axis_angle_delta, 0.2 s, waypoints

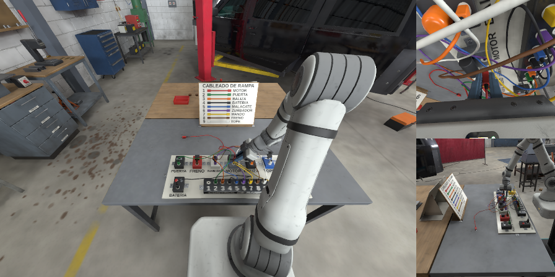R 455 -7 942, 9 53 -84, -98 17 0, 13. Base. Head 0 46. Camera 4 150 1561, 70 0 -72, 0 -100 0

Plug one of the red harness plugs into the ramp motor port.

position: 0.0 -0.1 -1.9; gripper: 0.0
base: 0.0 0.0 0.0
